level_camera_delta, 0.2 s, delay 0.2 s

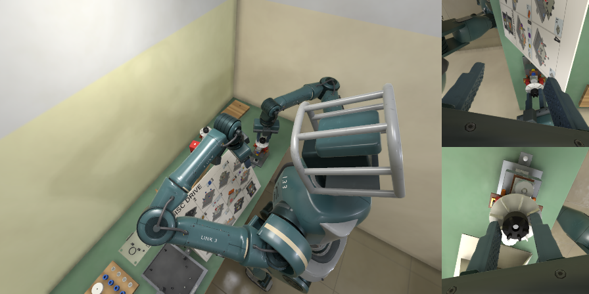R 193 802 646, 0 100 0, 100 0 -9, 36. L 62 626 424, 24 96 16, -56 0 83, 72. Base. Camera 958, -1 80 60, 100 1 0

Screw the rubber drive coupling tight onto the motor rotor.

R500500500500500500464 B500500500
